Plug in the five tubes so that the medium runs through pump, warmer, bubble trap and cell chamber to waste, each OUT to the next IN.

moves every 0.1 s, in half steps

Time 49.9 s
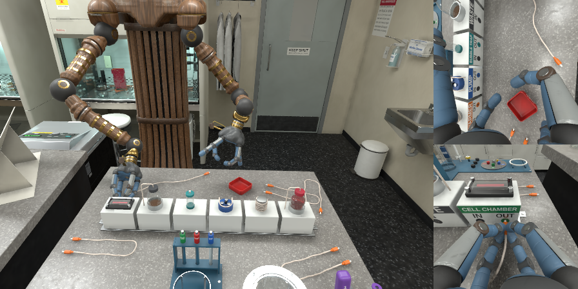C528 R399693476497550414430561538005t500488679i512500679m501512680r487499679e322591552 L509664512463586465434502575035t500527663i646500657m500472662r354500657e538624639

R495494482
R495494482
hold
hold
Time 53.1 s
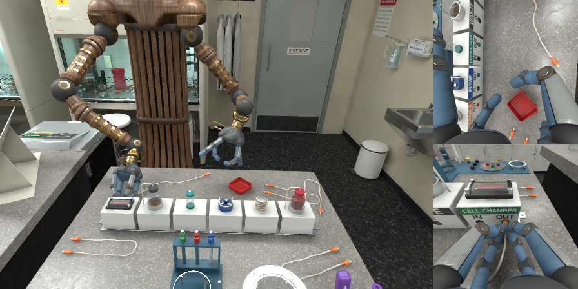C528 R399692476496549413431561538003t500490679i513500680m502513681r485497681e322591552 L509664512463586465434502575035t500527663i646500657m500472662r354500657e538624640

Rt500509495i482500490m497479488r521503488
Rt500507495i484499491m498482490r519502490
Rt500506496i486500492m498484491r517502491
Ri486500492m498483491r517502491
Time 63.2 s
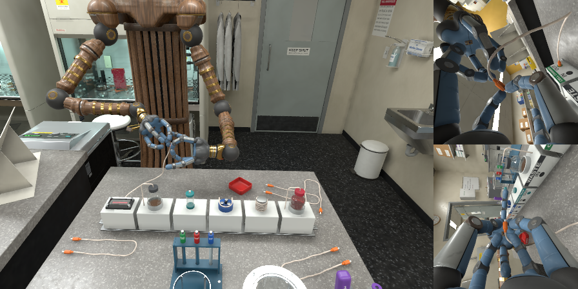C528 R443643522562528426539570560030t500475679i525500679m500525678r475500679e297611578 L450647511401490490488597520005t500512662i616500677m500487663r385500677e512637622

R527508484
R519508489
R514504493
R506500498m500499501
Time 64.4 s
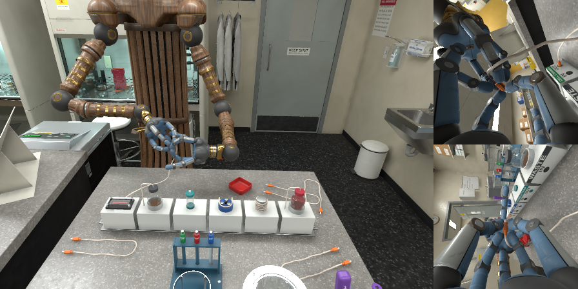C528 R449645519562528427539570560019t500480679i520500679m500519679r479500679e302613576 L450647511401490490488597520005t500512662i616500677m500487663r385500677e512637622

Rt500505500i494500500m500494500r505500500
Rt500505500i494500500m500494500r505500500
Rt500505500i494500500m500494500r506500500
Rt500501500i498500499m500499499r506500500
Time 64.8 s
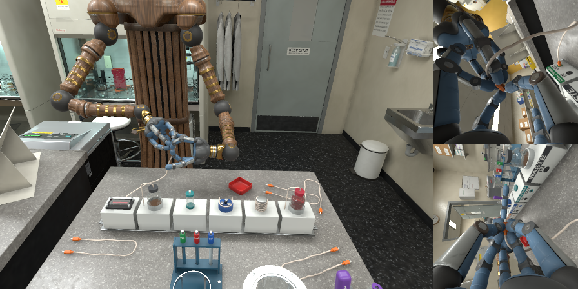C528 R449645519562528427539570560010t500485680i515500680m500515680r484500679e302613576 L450647511401490490488597520005t500512662i616500677m500488663r385500677e512637622

Rt500504498i494500497m500493497r505500498
Rt500509496i487500494m500486493r511500494
Rt500510495i485500492m500484492r513500492
hold
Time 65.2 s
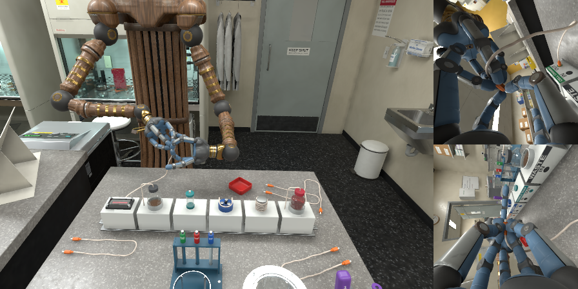C528 R449645519562528427539570560007t500487680i513500680m500514681r486500680e302613576 L450647511401490490488597520005t500512662i616500677m499488663r385500677e512637622

Rt500509495i486500492m500484491
Rt500506496i490500494m500488493r509500494 Lm501510493
Rt500500498i499500497m500497496r502500497 Lt500494495m501508494
Rt500495499i505500499m500504498r496500499 Lt500495496m501507495
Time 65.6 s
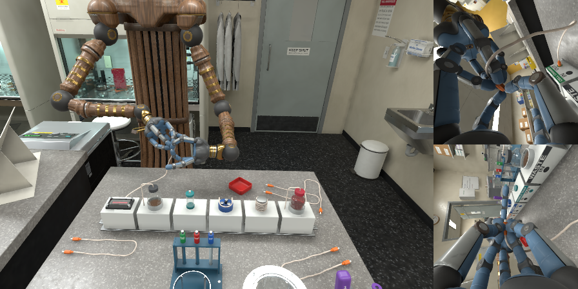C528 R449645519562528427539570560008t500486679i513500680m500514680r485500679e302613576 L450647511401490490488597520004t500511662i616500677m499488663r385500677e512637622

Rt500494500i506500499m500505499r496500500 Lt500497498m501504497
Ri506500500m500505499r496500500
Ri504500500m500504500r497500500 Lt500497498m501504498
R498498504i501500500 Lm500504497
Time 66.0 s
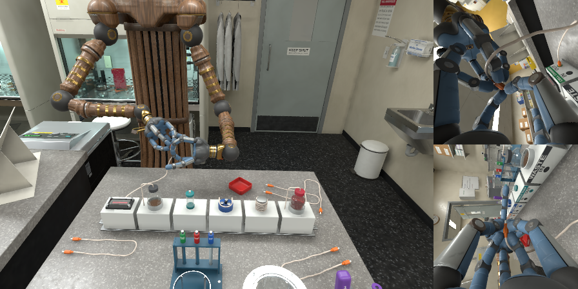C528 R449645519562528427539570560018t500481679i518500678m500519678r482500679e302613576 L450647511401490490488597520000t500509661i616500677m500490661r385500677e512637622

R500498504r500500501
R500500504t500501499m500499500r501500500 Lt500498499
R500500504t500501500r501500500 Lm500505497
R500498504
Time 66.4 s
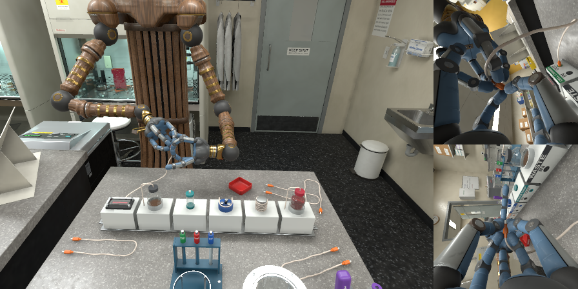C528 R450645519562528427539570560019t500481679i519500678m500520678r481500679e303613576 L450647511401490490488597520000t500510661i616500677m500490661r385500677e512637622

Lt500497498
hold
hold
Rt500505500i496500501m500496501r505500500 Lt500497498m499504498
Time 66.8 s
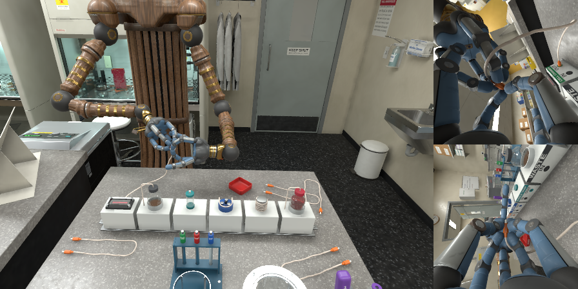C528 R450645519562528427539570560018t500482679i519500678m500519678r481500679e303613576 L450647511401490490488597520000t500510661i616500677m500491661r385500677e512637622

hold
Rt500506500i495500500m500495500r505500500
Rt500501499i494500499m500499499r501500499 Lm500504497
R498498502500502500500t500503499i495500498m500495498r505500498
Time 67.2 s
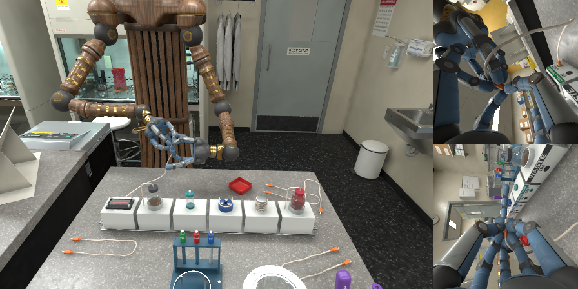C528 R450645520562528427539570560012t500486680i515500680m500517680r484500680e303613576 L450647511401490490488597520000t500509661i616500677m500491662r385500677e512637622

Rt500507496i490500495m500489494r511500494
Rm500489495r511500495 Lt500496498m500505497
hold
Lt500497498m500504497
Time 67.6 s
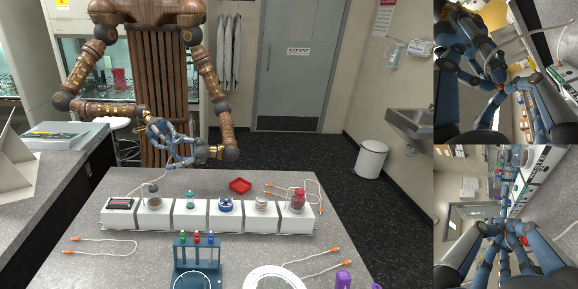C528 R450645520561528426539570559009t500487679i514500679m500515679r485500680e303613576 L451647511401490490488597520000t500509662i616500677m500491662r385500677e512637622

Lt500496497m500506496
Lm500507495
Lt500495496m500508494
Lt500494495m500510492
Lt500493494m500511491
R498500500 Lt500492494m500512491
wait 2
Lt500496497m500507495
Lt500500499m500501499
Lt500501500m500499500
Lt500502500m500498500
